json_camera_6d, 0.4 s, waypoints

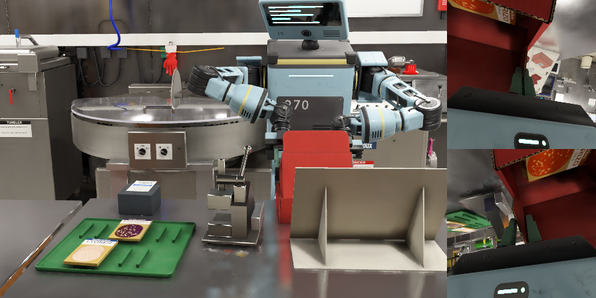R 194 56 1736, -5 84 -54, 100 -1 -10, 21. L 415 68 1725, -2 70 -71, 100 1 -2, 2. Base. Camera 1493, -1 -97 -24
{"right": {"position": [0.194, 0.056, 1.736], "rotation": [0.088, 0.546, 0.833, 0.995, -0.010, -0.098], "gripper": 0.021}, "left": {"position": [0.415, 0.068, 1.725], "rotation": [0.010, 0.714, 0.700, 1.000, 0.007, -0.021], "gripper": 0.002}, "base": [0.000, 0.000, 0.000]}

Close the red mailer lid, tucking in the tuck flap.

{"right": {"position": [0.195, 0.040, 1.746], "rotation": [0.087, 0.543, 0.835, 0.995, -0.006, -0.100], "gripper": 0.022}, "left": {"position": [0.415, 0.072, 1.727], "rotation": [0.011, 0.728, 0.686, 1.000, 0.005, -0.020], "gripper": 0.001}, "base": [0.000, 0.000, 0.000]}
